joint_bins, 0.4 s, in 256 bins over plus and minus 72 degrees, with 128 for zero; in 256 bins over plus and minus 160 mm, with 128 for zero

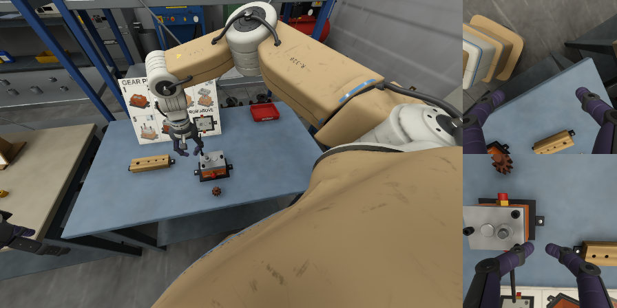R joints 102 12 -116 77 -69 16 96, 451 -173 130, 0 0 -100, 51 86 0, 14, tips 0 -16 146, 0 15 146. L joints 114 29 -116 102 -71 17 12, 402 236 191, 1 -2 -100, 86 50 0, 97, tips 0 57 146, 0 -56 146. Torso joints 596. Base. Head -41 52. Camera 74 -49 598, 46 -41 -79, -66 -75 0

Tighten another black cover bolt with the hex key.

127 126 120 104 129 139 108 29 128 128 128 128 128 128 128 128 128 128 128 128 128 195 128 128 128 128 128 128 128 128 128 128 128 128
